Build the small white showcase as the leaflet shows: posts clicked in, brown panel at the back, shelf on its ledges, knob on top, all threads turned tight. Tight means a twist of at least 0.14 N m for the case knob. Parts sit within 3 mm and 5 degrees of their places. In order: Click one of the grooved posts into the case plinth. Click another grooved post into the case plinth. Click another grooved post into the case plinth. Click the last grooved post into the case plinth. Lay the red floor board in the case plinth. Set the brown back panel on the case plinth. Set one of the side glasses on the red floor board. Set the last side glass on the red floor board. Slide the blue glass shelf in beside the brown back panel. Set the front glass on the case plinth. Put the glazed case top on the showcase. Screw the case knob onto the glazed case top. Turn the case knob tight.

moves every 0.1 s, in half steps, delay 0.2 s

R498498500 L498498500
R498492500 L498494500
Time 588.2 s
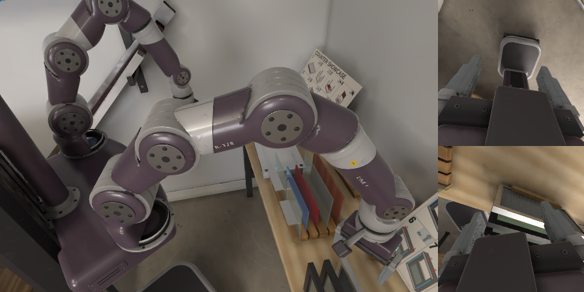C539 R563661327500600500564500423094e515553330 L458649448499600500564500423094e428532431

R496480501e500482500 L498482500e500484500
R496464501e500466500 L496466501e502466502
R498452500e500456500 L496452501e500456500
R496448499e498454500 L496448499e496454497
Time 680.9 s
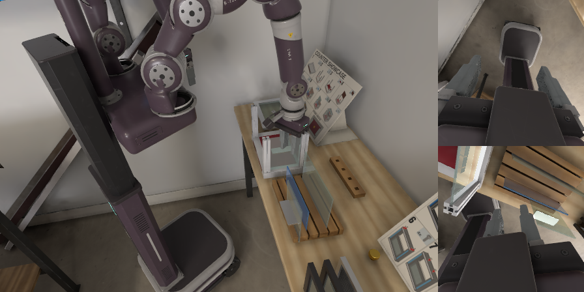C539 R541652416500600500572500430030e521528415 L450627512499600500564500423094e428505502

R495500452500464498500
R495500452498464498500
R495500452498464500500
R495500452500464500500
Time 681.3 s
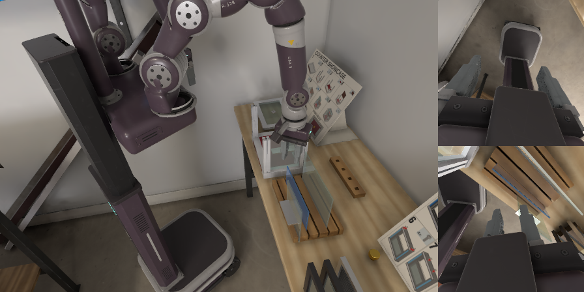C539 R540652405500600500588500453030e521528406 L450627512499600500564500423094e428505502

R495500452500466500500
R493500452498466500500
R493500452498464500500
R494500454500464500500
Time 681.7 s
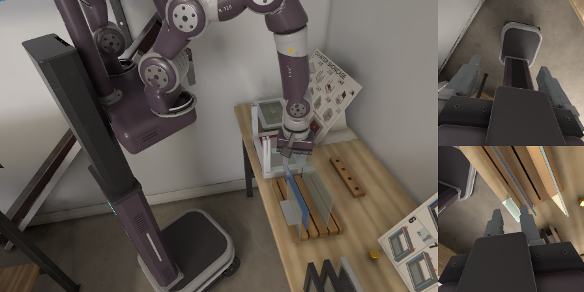C539 R540653394500600500598500478030e520529398 L450627512499600500564500423094e428505502

R494500456500466500500
R495500462498472500500
R495498473498480498500
R497498485500490498500
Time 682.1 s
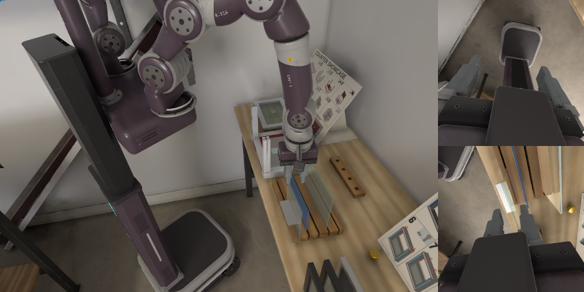C539 R539653384500600500600500505030e518530391 L450627512499600500564500423094e428505502

hold
hold
R500498502498500500500
hold
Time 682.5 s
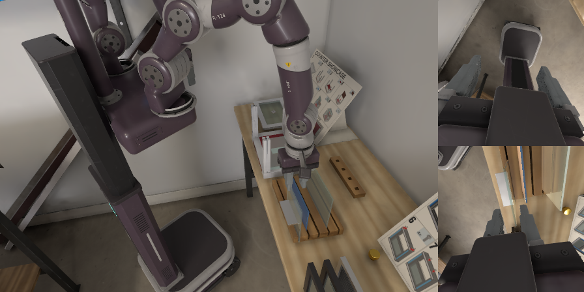C539 R539653381501600500599499512030e518530389 L450627512499600500564500423094e428505502

hold
R496508499500500500490
R496522499
R496540499
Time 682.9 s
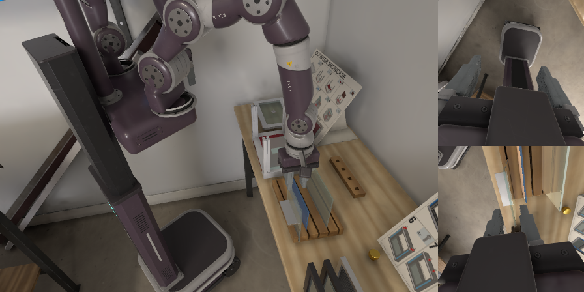C539 R539654381501600500599499512030e518531389 L450627512499600500564500423094e428505502

R496554501
R498562502
R498562502
R498554502
